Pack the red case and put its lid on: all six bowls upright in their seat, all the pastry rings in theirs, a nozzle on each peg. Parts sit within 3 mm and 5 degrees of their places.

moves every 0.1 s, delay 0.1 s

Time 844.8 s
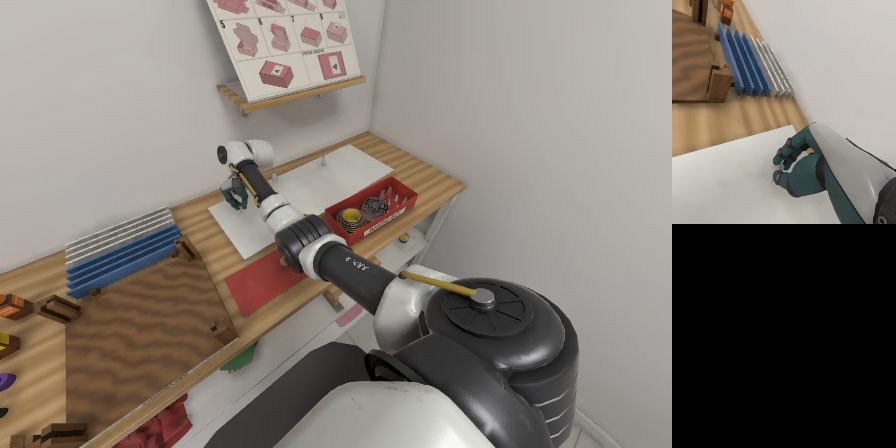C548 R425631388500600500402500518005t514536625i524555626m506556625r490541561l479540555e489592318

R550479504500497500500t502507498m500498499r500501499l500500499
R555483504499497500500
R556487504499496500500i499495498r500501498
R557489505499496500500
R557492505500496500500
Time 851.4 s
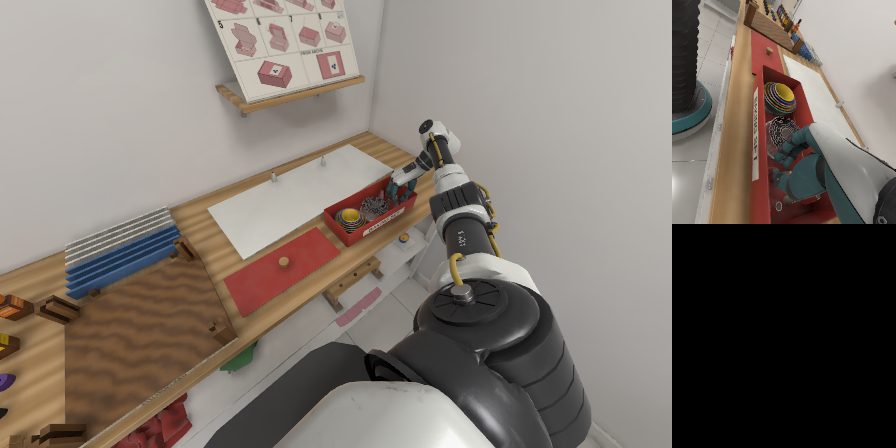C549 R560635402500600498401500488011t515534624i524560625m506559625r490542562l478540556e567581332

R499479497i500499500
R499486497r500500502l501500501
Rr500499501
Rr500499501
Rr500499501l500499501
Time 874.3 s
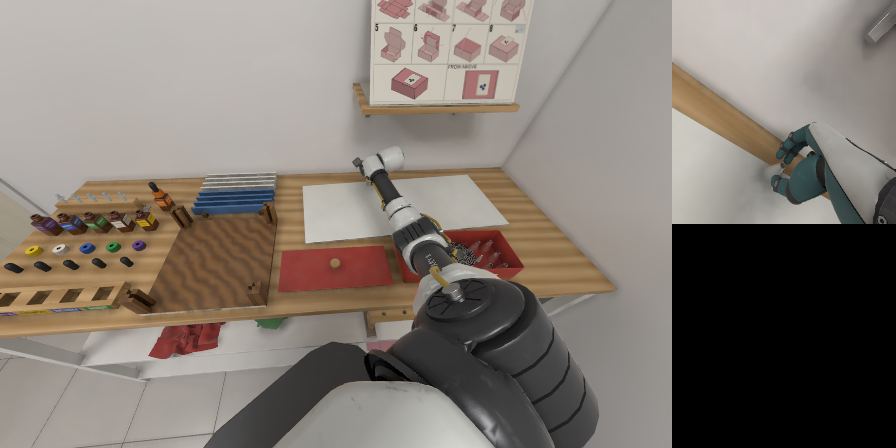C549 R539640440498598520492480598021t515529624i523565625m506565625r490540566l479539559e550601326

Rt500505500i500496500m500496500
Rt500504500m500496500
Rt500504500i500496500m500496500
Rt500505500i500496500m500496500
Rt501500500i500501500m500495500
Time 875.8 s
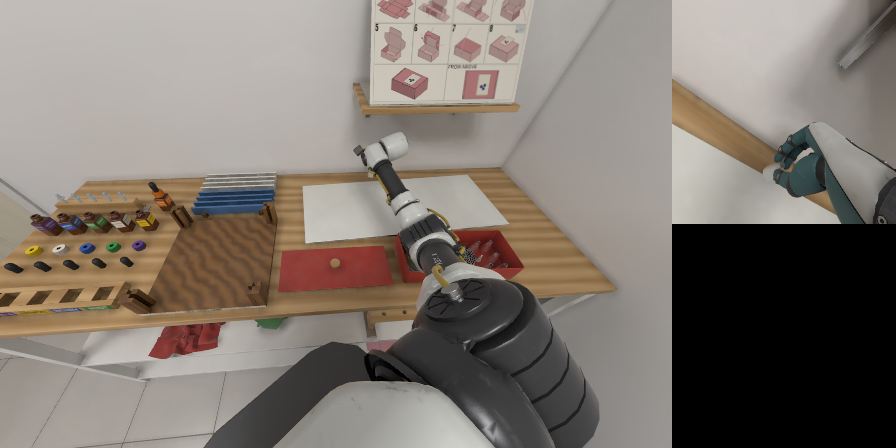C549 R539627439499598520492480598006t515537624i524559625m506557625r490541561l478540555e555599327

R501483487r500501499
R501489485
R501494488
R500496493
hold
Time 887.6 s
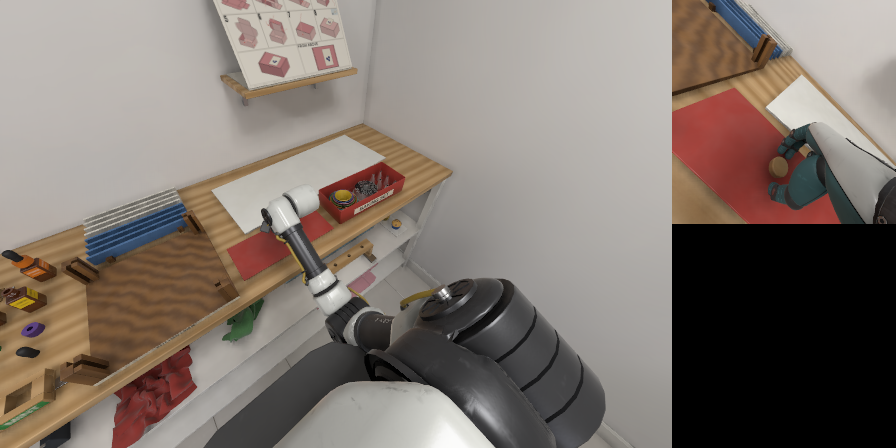C548 R460644367500600500424500565042t515518625i524575626m506576626r490540566l478539560e513628290

Rt500507500i500494500m500494500
hold
Ri500494500m500494500
Rt500505500i500494500m500493500
Rt500505500i500494500m500493500
Rt500505500i500494500m500493500
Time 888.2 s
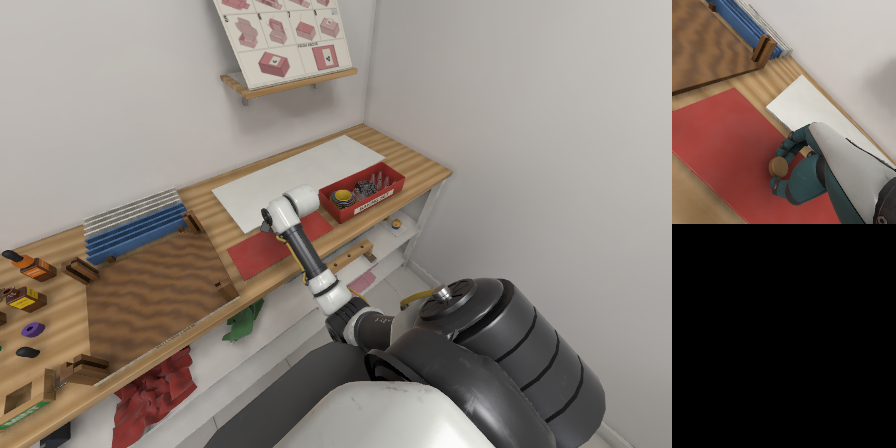C548 R460644367500600500424500565026t515526625i524567626m506567626r490540566l478539560e514628290

Rt500500499i500499499m500493499
Rt501507498i499496499m500497498
Rt502517495i499492497m500494496r500501498l501501498
Rt502521494i499490497m500493496r500500497
R499495498l501500497
R499489498t502518495r500500497l501500497
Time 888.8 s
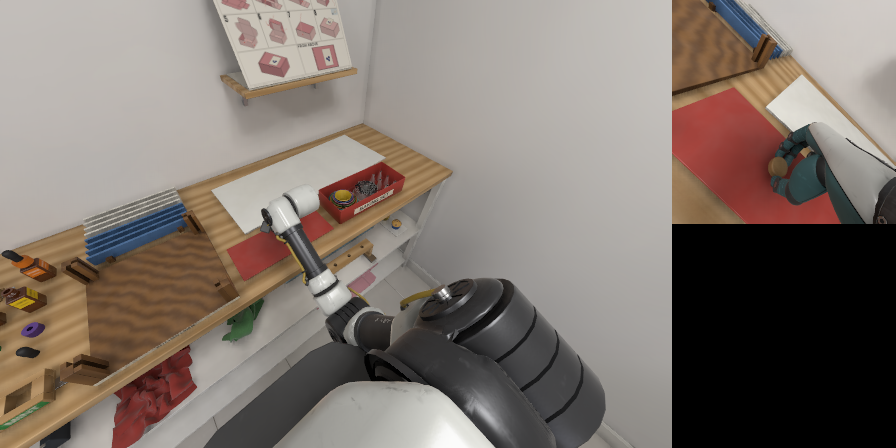C548 R460644367500600500424500565021t515528624i525565625m507562625r490540564l479540558e513628290

R499479499t502519494i498490497r500500497
R500469499t502521494i497488497m499492497r500500497l500500498
R503460501t503523492i497487496m499491496r500500497l500500498
R507454505t503524492i497486496m499490496l500500498
R516454513r500501497l500501498
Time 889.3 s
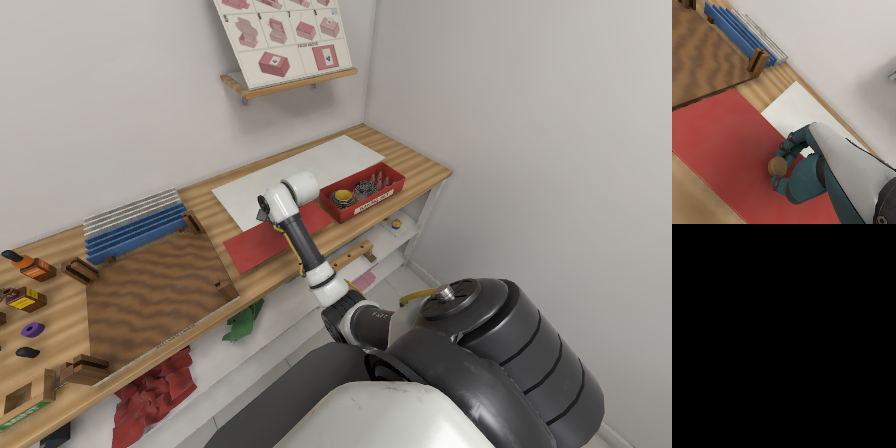C548 R461631367500600500424500565020t515529624i524566626m506562625r490540560l479540554e511626293

R528461521l500501498
R538470528
R543480531
R545487533t502524492i498485495m500492497r499501499l500501499
R545493533
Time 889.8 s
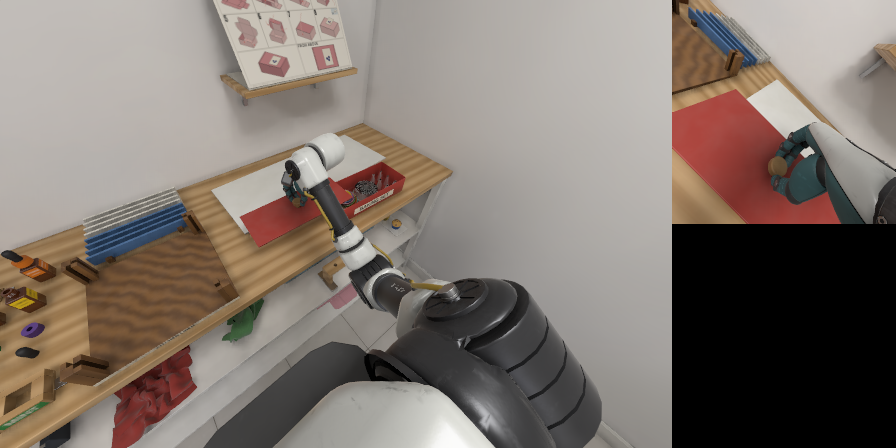C549 R477617380500600500424500565019t515529624i524566626m506561625r490541557l478541552e526618311

R544496534500501500500
R545497534m500491496r500502499
R545497534
R546497534
R545498534501501500500
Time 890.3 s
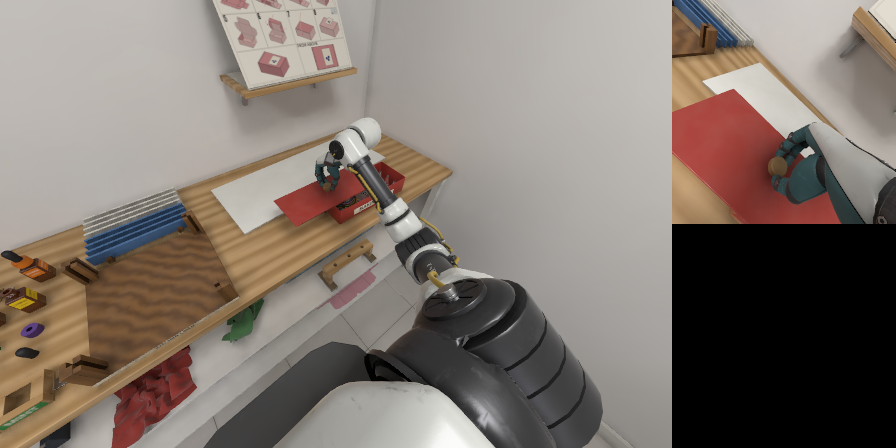C549 R499616398500600499424501566019t515529624i524565626m506561625r490543556l478542551e552606322

R545498534
R543499532
R539500529500501500500
R534502525
R528502520
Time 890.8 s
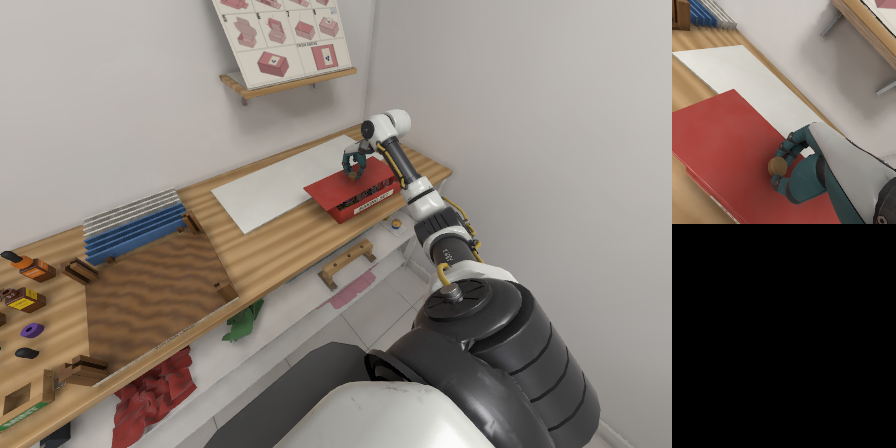C549 R521618415500600499425501567019t515529624i524565626m506561625r490543556l478542551e561595327

R521502514
R515502510
R510502506
R506503503
R503502501
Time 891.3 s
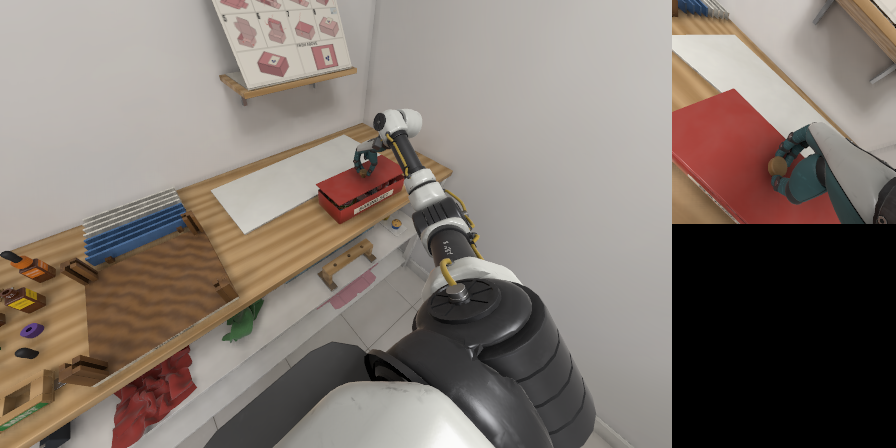C549 R530620422500600499426501567019t515529624i524565626m506561625r490543556l478542551e559590331

hold
hold
hold
hold
hold
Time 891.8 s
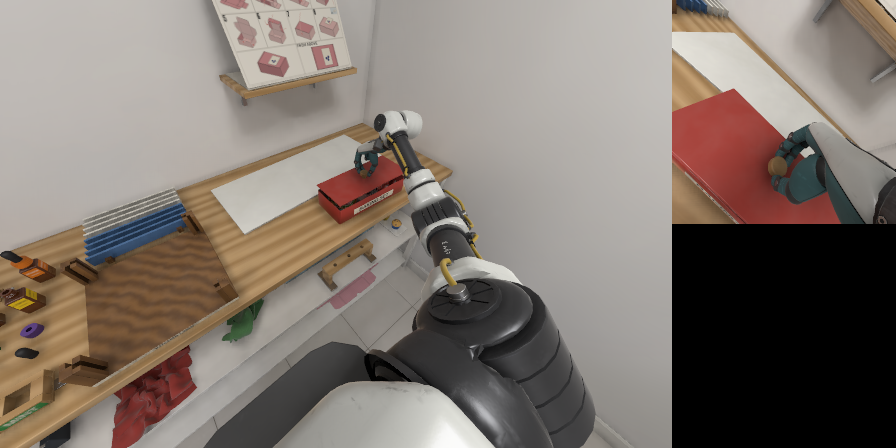C549 R530621422500600499426501567019t515529624i524565626m506561625r490543556l478542551e559590331

R500496498
Rm500492497
R500496497
hold
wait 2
R501498499500501500500
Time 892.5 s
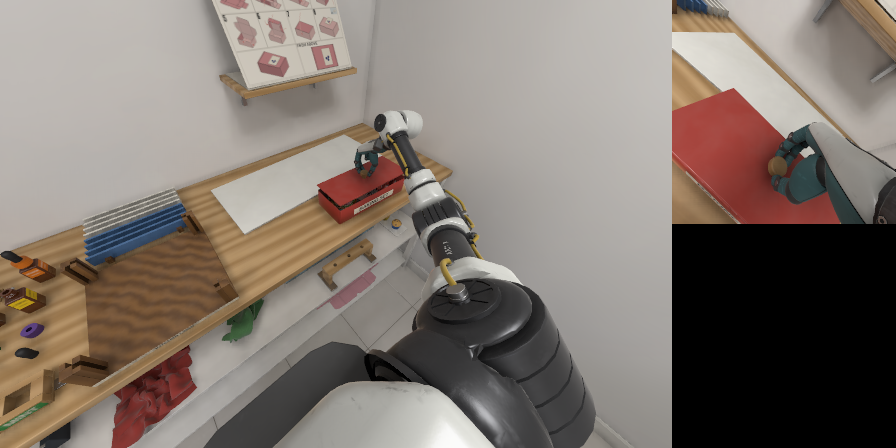C549 R530621422500600499426501567019t515529624i524566626m506562625r490543556l478542551e559590331

R502500499499501500500
R502502498498501500500
R502502498498500499500
R502502498498500499500
R501502498498500499500
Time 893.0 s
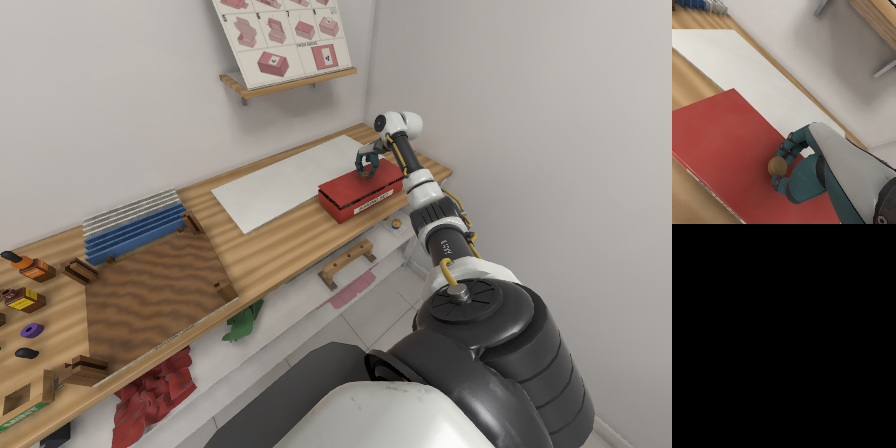C549 R531623422501600497426503567019t515529624i524566626m506562625r490543556l478542551e558590331

R500503498
R499503498499500500500
R500502498
R500499499
R500499500501500499500
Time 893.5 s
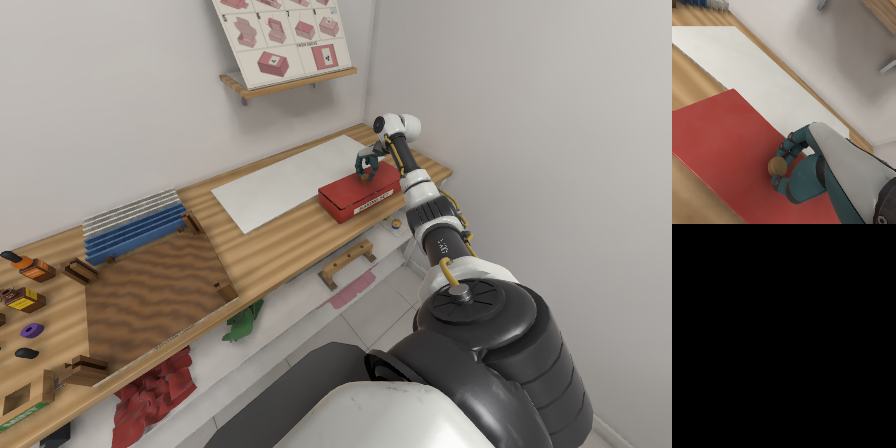C549 R531626422501600495426505567019t515529624i524566626m506562625r490543556l478542551e556590332

R498499502
R497499501
R498499501502501501500
R500501498503501502500
R502501496504500503500
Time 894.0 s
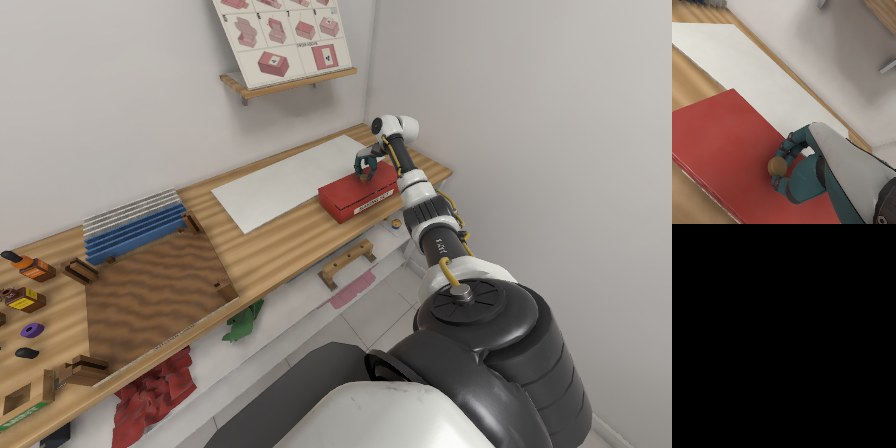C549 R531627424501600496427503568019t514529624i524565626m506561625r490543556l478542551e554590332

R502501496
R501499497502500501500
Rt503523492i497484495
hold
hold
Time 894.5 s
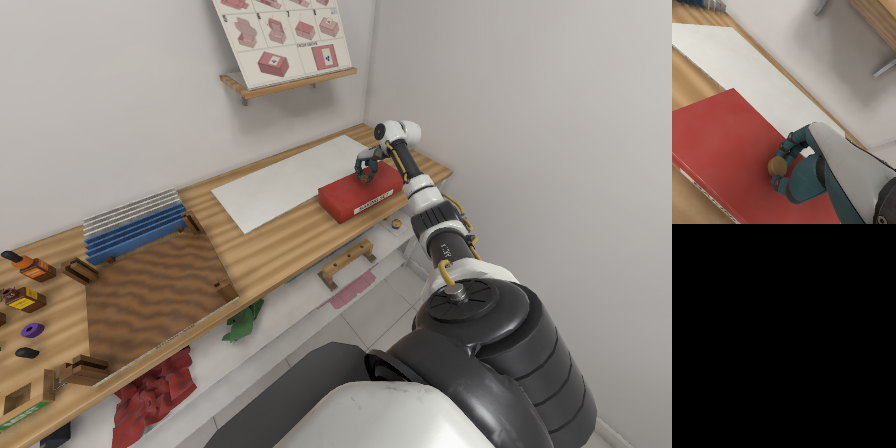C549 R531628424499600500427499568021t514528625i525566626m506562626r490543556l478542551e559592330

R500499498t501512497i499492498m500496499
Rt500500501i501500500m500499500
Rt500498500i500502500m500502500
Rt500496500i500504500m500504500
R500498498t500490499i500509499m500512499r500499502l500499501
R500495498t501485499i499515499m500517499r500496504l500499504
R499486498t501490500i499510500m500514500r500499505l500499503
R499477497i499504500m500506500r500499503l501499505
R499468496r500501504
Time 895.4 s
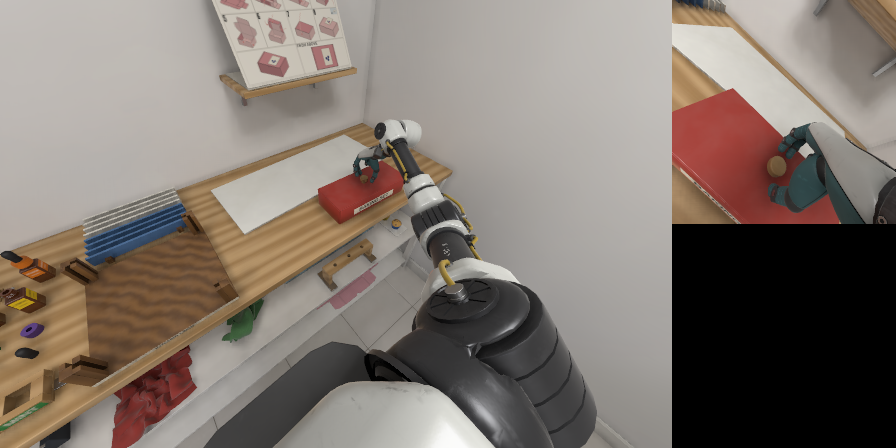C549 R531626423499600500427499568050t515515624i524580625m506578625r490540559l478540554e559592330

R500462495l500500503
R499460492r500501503l500500502
R499462489r500500502
R498468485
R498475483r500499501l501500501
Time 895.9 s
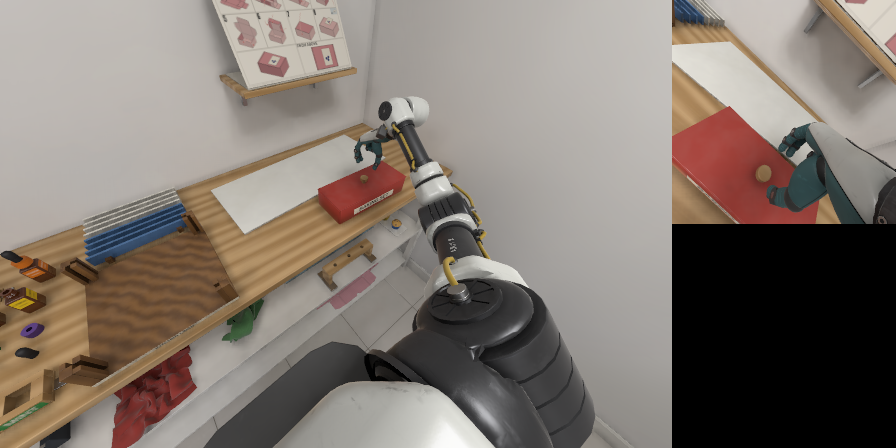C549 R530610421499600500427499568050t515514624i524580625m506579625r490542564l478540558e563587331

R497484481r500499501
R497490482l501499501
R498495488
R499497494r500500501
hold
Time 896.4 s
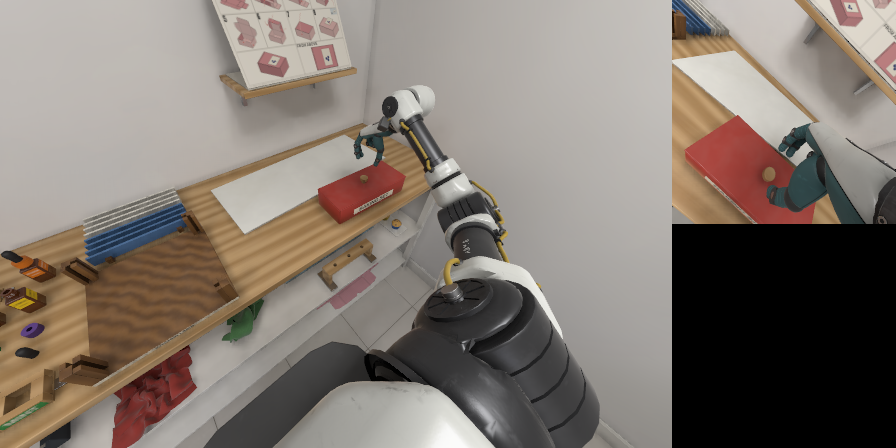C549 R529602414499600501427499568050t515514624i524580625m506579625r490540566l479539560e572585328

hold
hold
hold
hold
hold
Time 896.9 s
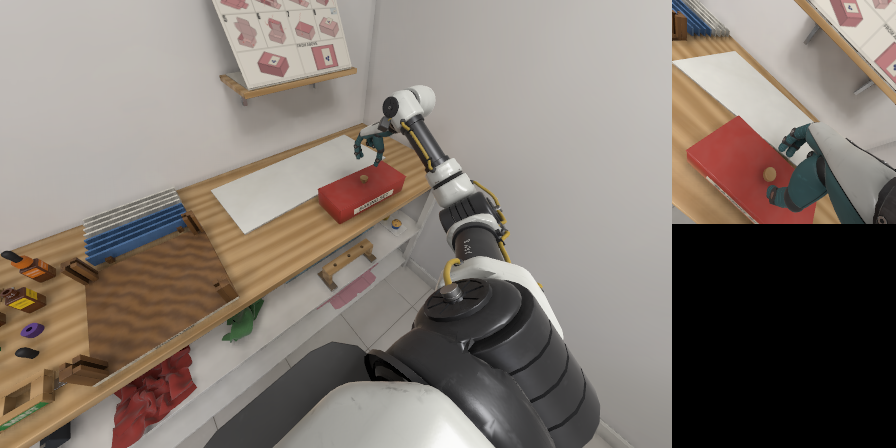C549 R529602413499600500427499568050t515514624i524580625m506579625r490540566l479539560e572584328

hold
hold
hold
hold
hold
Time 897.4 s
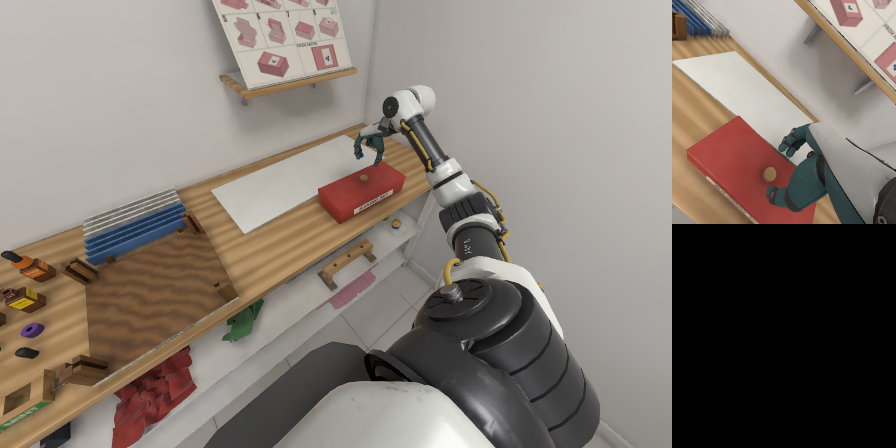C549 R529602414499600500427499568050t515514624i524580625m506579625r490540566l479539560e572584328

done
